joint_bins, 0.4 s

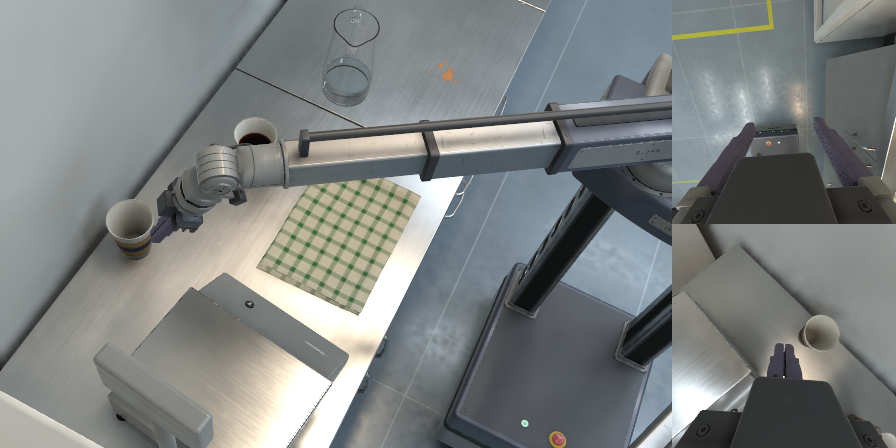R joints 53 199 202 -6 -64 -1, 577 -910 226, 19 -41 -89, -79 -61 11, 1. L joints -24 203 203 0 -90 24, 788 -154 201, 0 0 -100, 0 -100 0, 80. Torso joints 860. Camera 1111 -450 1434, -50 -14 -85, -44 89 11

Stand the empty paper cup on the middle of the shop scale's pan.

135 128 128 127 148 130 64 128 128 128 128 128 128 255 128
